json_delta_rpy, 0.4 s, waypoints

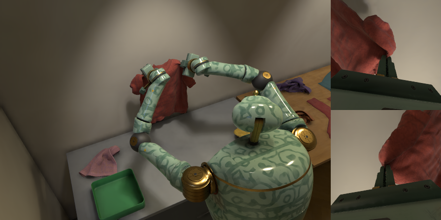R 705 -3 458, 91 3 -41, -38 48 -79, 4. L 700 208 462, 91 3 -41, 37 37 85, 3. Base. Camera -376 512 1152, 72 -26 -64, -39 -92 -6

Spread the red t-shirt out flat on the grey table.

{"right": {"position": {"x": 0.5, "y": -0.2, "z": -0.6}, "grip": 0.01}, "left": {"position": {"x": 0.5, "y": -0.6, "z": -0.1}, "rotation": {"roll": -0.2, "pitch": 0.1, "yaw": 0.0}, "grip": 0.01}, "base": {"forward": 0.0, "left": 0.2, "turn_left": 0.0}}
